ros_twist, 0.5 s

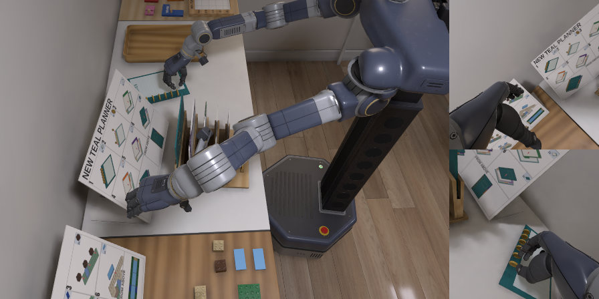R 654 -112 61, -1 0 -100, 88 47 -1, 14, tips 15 32 124, 24 61 125, 6 62 126, -10 40 66, -21 39 59. L 543 544 346, 0 0 -100, -100 1 0, 96, tips 15 12 123, 21 -106 124, 4 -106 125, -13 -107 122, -28 -104 102. Base. Camera 393 879 1075, 3 -57 -82, -99 -11 4

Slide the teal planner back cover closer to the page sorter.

right_twist: {linear: {x: 0.000, y: -0.002, z: -0.005}, angular: {x: 0.01, y: -0.01, z: 0.00}}
right_gripper: {position: 0.014}
right_thumb: {thumb_x: 0.000, thumb_y: 0.000, thumb_z: 0.000}
right_index: {index_x: 0.000, index_y: 0.000, index_z: 0.000}
right_middle: {middle_x: 0.000, middle_y: 0.000, middle_z: 0.000}
right_ring: {ring_x: 0.000, ring_y: 0.000, ring_z: 0.000}
right_little: {little_x: 0.000, little_y: 0.000, little_z: 0.000}
left_twist: {linear: {x: -0.002, y: -0.001, z: 0.002}, angular: {x: 0.00, y: 0.00, z: 0.00}}
left_gripper: {position: 0.096}
left_thumb: {thumb_x: 0.000, thumb_y: 0.000, thumb_z: 0.000}
left_index: {index_x: 0.000, index_y: 0.000, index_z: 0.000}
left_middle: {middle_x: 0.000, middle_y: 0.000, middle_z: 0.000}
left_ring: {ring_x: 0.000, ring_y: 0.000, ring_z: 0.000}
left_little: {little_x: 0.000, little_y: 0.000, little_z: 0.000}
cmd_vel: {linear: {x: 0.000, y: 0.000}, angular: {z: 0.000}}
